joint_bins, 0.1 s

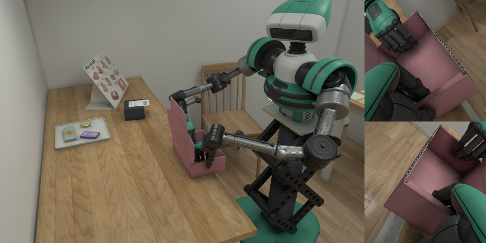R joints 44 39 -42 91 86 -76 -57, 476 -120 868, -1 5 -100, 3 100 5, 27, tips 16 29 123, 22 71 125, 4 71 125, -12 71 121, -27 73 109. L joints 57 39 -53 88 92 -77 -58, 491 108 902, 1 0 -100, 6 100 0, 3, tips 15 -35 124, 21 -53 126, 5 -54 125, -12 -54 120, -27 -52 109. Torso joints 281. Base. Camera 907 962 1605, -30 -83 -47, -93 36 -2

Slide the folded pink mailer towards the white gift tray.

129 128 128 129 128 127 129 89 128 127 129 128 127 128 128 127 129 128 128 128 128 128 128 128 128 128 128 128 128 128 0 128 128 128 128 128 128 128 128 128 128 128 128 128 128 128 128 128 128 128
